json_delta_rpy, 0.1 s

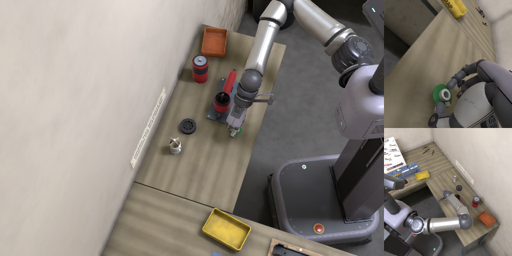R 430 -75 32, 0 0 -100, 61 79 0, 17, tips 14 19 91, 14 58 92, 5 38 53, -8 35 47. Camera 627 664 1480, -3 -47 -88, -99 11 -3

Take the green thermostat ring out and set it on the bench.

{"arm": {"position": {"x": -1.0, "y": 3.3, "z": -4.3}, "rotation": {"roll": -0.3, "pitch": 0.2, "yaw": 0.9}, "grip": 0.01}}
